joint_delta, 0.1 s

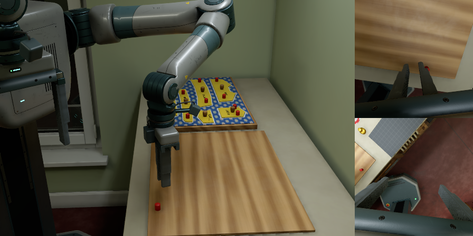R joints 110 60 -80 127 -65 105 -87, 433 -304 330, 0 0 -100, -38 -93 0, 128. L joints 99 22 -112 118 88 -70 145, 484 56 74, 0 1 -100, 76 -65 -1, 24. Torso joints 647. Base. Camera 982 -707 677, -46 78 -42, 86 50 -2

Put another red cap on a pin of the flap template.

R500500500500500499501500 L478441509450496503459500 B500500500
